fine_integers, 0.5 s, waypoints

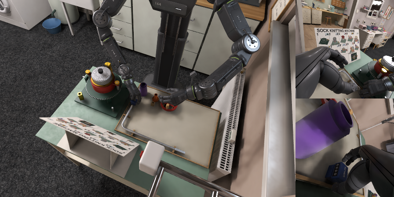R 507 -41 46, 34 -3 -94, 32 94 8, 54, tips 12 6 105, 20 73 106, 5 73 106, -8 34 55, -18 33 50. L 551 149 284, -29 -77 -57, -94 35 1, 46, tips 13 -10 105, 20 -69 105, 5 -68 106, -8 -34 55, -18 -33 50. Base. Camera 1046 237 981, -52 -18 -83, -38 92 4
50671,-4146,4579,4729,27574,379,5382,1244,623,10450,1978,7280,10557,540,7250,10564,-844,3384,5510,-1807,3281,4984,55142,14882,28419,12935,-18562,6661,4574,1279,-1009,10491,1963,-6859,10545,512,-6827,10564,-842,-3429,5518,-1803,-3309,5013,0,0,0

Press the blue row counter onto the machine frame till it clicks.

50699,-4259,4287,4752,27554,359,5420,1255,597,10451,1976,7296,10557,537,7266,10566,-846,3387,5491,-1749,3285,4920,55137,14879,28421,12932,-18561,6661,4621,1268,-1016,10492,1963,-6898,10543,510,-6829,10561,-842,-3427,5523,-1783,-3319,5014,-1,-2,1
